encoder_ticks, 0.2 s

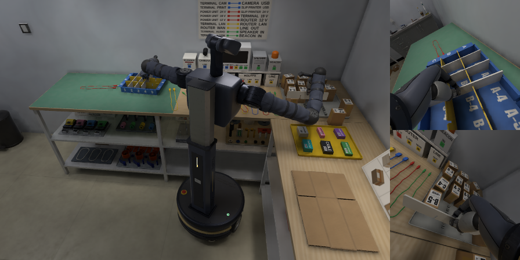R joints 44 59 -20 91 69 -80 -5, 579 -420 190, 0 0 -100, 96 30 0, 0, tips 15 40 125, 16 53 126, 6 45 63, -10 43 56, -22 41 51. L joints 90 88 -112 60 58 -61 109, 361 841 75, 22 13 -97, 42 -91 -3, 0, tips 15 -41 125, 16 -54 126, 7 -45 63, -10 -43 55, -22 -42 50. Torso joints 683. Base. Camera -1092 -607 1091, 65 43 -62, 54 -84 -3
2551,2721,1825,3081,2835,1137,1992,0,15,40,125,16,53,126,6,45,63,-10,43,56,-22,41,51,3069,3047,774,2735,2704,1356,3286,0,15,-41,125,16,-54,126,7,-45,63,-10,-43,55,-22,-42,50,683,0,0,2048

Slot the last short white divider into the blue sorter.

2550,2721,1826,3081,2835,1137,1992,0,16,49,121,18,44,123,6,44,63,-10,42,56,-21,40,52,3053,3039,766,2727,2712,1373,3297,0,15,-51,122,18,-42,122,7,-44,64,-10,-43,55,-21,-42,51,683,0,0,2048
